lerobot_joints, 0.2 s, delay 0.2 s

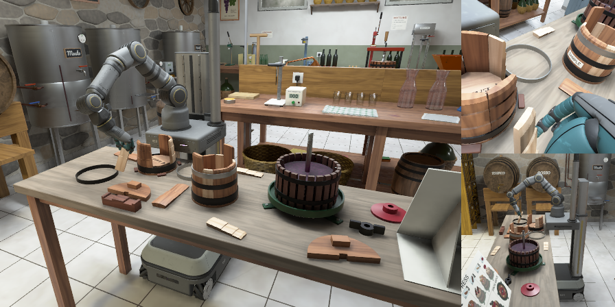R joints 25 38 27 90 2 77 -91, 418 4 126, -33 -32 -89, -17 95 -28, 18, tips 14 18 105, 14 59 105, 6 38 53. Torso joints 538. Base. Camera 1226 787 514, -86 -37 -36, -39 92 0
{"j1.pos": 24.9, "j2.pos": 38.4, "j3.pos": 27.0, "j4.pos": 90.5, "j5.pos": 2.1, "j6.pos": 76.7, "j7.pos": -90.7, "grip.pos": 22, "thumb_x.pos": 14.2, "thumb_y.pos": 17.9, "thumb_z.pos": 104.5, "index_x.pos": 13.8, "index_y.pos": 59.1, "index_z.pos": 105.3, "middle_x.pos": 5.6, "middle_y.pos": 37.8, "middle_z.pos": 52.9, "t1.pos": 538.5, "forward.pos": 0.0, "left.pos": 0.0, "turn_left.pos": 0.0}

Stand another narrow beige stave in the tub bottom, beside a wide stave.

{"j1.pos": 16.5, "j2.pos": 45.9, "j3.pos": 29.4, "j4.pos": 83.6, "j5.pos": 1.6, "j6.pos": 92.4, "j7.pos": -87.3, "grip.pos": 3, "thumb_x.pos": 15.8, "thumb_y.pos": 35.1, "thumb_z.pos": 100.5, "index_x.pos": 15.4, "index_y.pos": 42.6, "index_z.pos": 100.5, "middle_x.pos": 5.6, "middle_y.pos": 37.8, "middle_z.pos": 52.8, "t1.pos": 538.5, "forward.pos": -0.1, "left.pos": 0.1, "turn_left.pos": 0.0}
